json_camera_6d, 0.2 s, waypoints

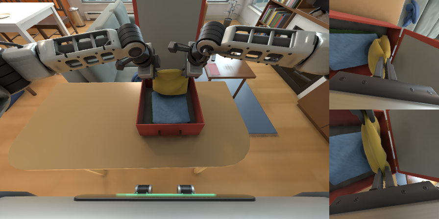R 85 -162 514, -16 10 98, 0 -100 10, 7. L -43 -156 510, 20 9 98, -1 -100 10, 7. Base. Head 0 54. Camera 514, 0 -58 -81
{"right": {"position": [0.085, -0.162, 0.514], "rotation": [-0.987, -0.018, -0.162, 0.002, -0.995, 0.098], "gripper": 0.007}, "left": {"position": [-0.043, -0.156, 0.510], "rotation": [-0.980, 0.028, 0.199, -0.008, -0.995, 0.097], "gripper": 0.007}, "base": [0.000, 0.000, 0.000], "head": [0.001, 0.950]}

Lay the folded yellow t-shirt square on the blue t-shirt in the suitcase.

{"right": {"position": [0.086, -0.134, 0.518], "rotation": [-0.987, -0.017, -0.162, 0.001, -0.995, 0.099], "gripper": 0.005}, "left": {"position": [-0.042, -0.128, 0.513], "rotation": [-0.980, 0.027, 0.199, -0.008, -0.995, 0.096], "gripper": 0.005}, "base": [0.000, 0.000, 0.000], "head": [0.001, 0.949]}
